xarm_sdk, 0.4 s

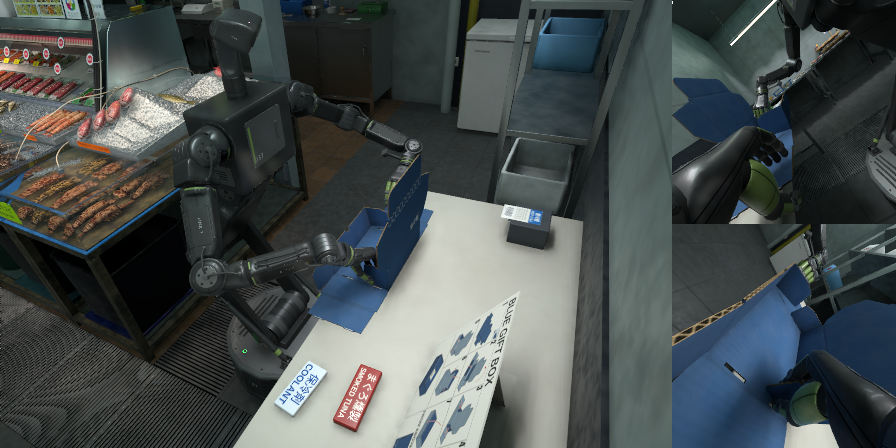R 479 -96 20, 43 4 -90, 7 99 8, 0, tips 15 36 125, 21 49 125, 4 50 124, -12 48 122, -28 49 109. L 373 305 10, 2 -47 -88, -2 88 -47, 50, tips 15 -14 124, 21 -80 125, 4 -79 125, -13 -80 122, -27 -82 109. Base. Camera 849 -871 870, -42 68 -60, 88 48 -7
right.set_servo_cartesian([478.9, -96.1, 19.5, 175.2, 25.3, 174.0])
right.set_gripper_position(0)
right.move_thumb(14.8, 36.2, 124.9)
right.move_index(21.1, 48.9, 125.0)
right.move_middle(4.1, 49.7, 123.7)
right.move_ring(-12.4, 47.8, 121.5)
right.move_little(-27.5, 48.9, 108.5)
left.set_servo_cartesian([373.5, 304.6, 10.5, -151.9, 0.3, -178.7])
left.set_gripper_position(443)
left.move_thumb(15.2, -14.1, 124.0)
left.move_index(20.7, -79.5, 125.0)
left.move_middle(3.7, -78.8, 124.9)
left.move_ring(-12.9, -80.2, 121.8)
left.move_little(-27.4, -81.7, 109.0)
base.move(0.0, 0.0, 0.0)

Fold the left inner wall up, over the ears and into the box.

right.set_servo_cartesian([478.6, -97.5, 6.2, 175.9, 24.6, 174.4])
right.move_thumb(17.6, 58.5, 116.2)
right.move_index(20.1, 39.8, 121.2)
right.move_middle(4.3, 48.6, 123.2)
right.move_ring(-12.1, 46.1, 120.7)
right.move_little(-27.5, 48.7, 108.5)
left.set_servo_cartesian([378.7, 274.3, 49.7, -153.4, 0.3, -178.7])
left.move_thumb(15.4, -13.9, 124.0)
left.move_index(20.7, -79.3, 125.0)
left.move_middle(3.8, -78.1, 124.8)
left.move_ring(-12.8, -80.3, 121.9)
left.move_little(-27.3, -81.6, 109.0)
